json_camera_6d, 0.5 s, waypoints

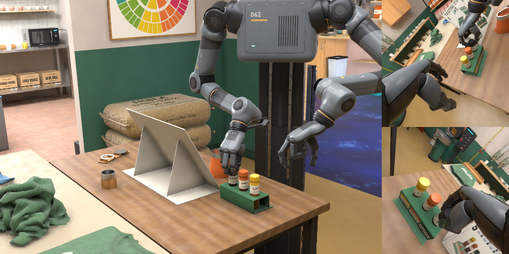R 150 149 1524, 3 96 27, -54 24 -80, 20, tips 16 27 123, 25 63 124, 6 66 124, -14 42 57. L 326 106 1323, 3 97 26, 100 -3 -2, 62, tips 17 -7 124, 27 -86 125, 6 -87 125, -13 -40 66. Base. Camera 1459, -3 -96 -26
{"right": {"position": [0.150, 0.149, 1.524], "rotation": [0.840, 0.128, -0.528, -0.543, 0.244, -0.804], "gripper": 0.020, "thumb": [0.016, 0.027, 0.123], "index": [0.025, 0.063, 0.124], "middle": [0.006, 0.066, 0.124], "ring": [-0.014, 0.042, 0.057]}, "left": {"position": [0.326, 0.106, 1.323], "rotation": [0.014, -0.258, 0.966, 0.999, -0.026, -0.021], "gripper": 0.062, "thumb": [0.017, -0.007, 0.124], "index": [0.027, -0.086, 0.125], "middle": [0.006, -0.087, 0.125], "ring": [-0.013, -0.040, 0.066]}, "base": [0.000, 0.000, 0.000]}

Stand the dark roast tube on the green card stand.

{"right": {"position": [0.150, 0.149, 1.524], "rotation": [0.840, 0.128, -0.528, -0.543, 0.244, -0.804], "gripper": 0.025, "thumb": [0.015, 0.024, 0.123], "index": [0.025, 0.065, 0.124], "middle": [0.006, 0.068, 0.124], "ring": [-0.013, 0.042, 0.057]}, "left": {"position": [0.326, 0.106, 1.323], "rotation": [0.014, -0.258, 0.966, 0.999, -0.026, -0.021], "gripper": 0.063, "thumb": [0.017, -0.007, 0.124], "index": [0.027, -0.086, 0.125], "middle": [0.006, -0.087, 0.125], "ring": [-0.013, -0.040, 0.066]}, "base": [0.000, 0.000, 0.000]}
